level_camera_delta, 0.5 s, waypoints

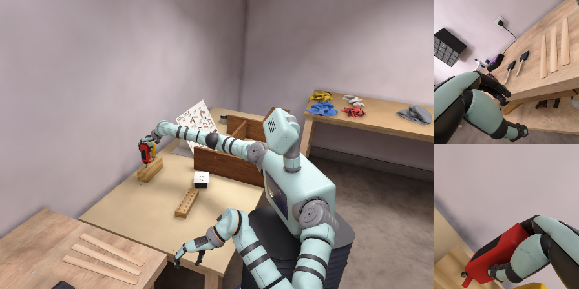R -382 882 1533, -14 99 4, -95 -15 26, 37, tips 13 13 105, 18 63 105, 3 63 105. L -60 775 657, -24 97 -8, 93 26 28, 48, tips 12 -9 105, 17 -70 106, 4 -69 105. Base. Camera 1787, 2 47 88, 100 -4 0

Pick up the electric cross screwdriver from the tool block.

R505439498500499501485t503530492i499491498m500488496 L500500500500500500500t500500500i500500500m500500500
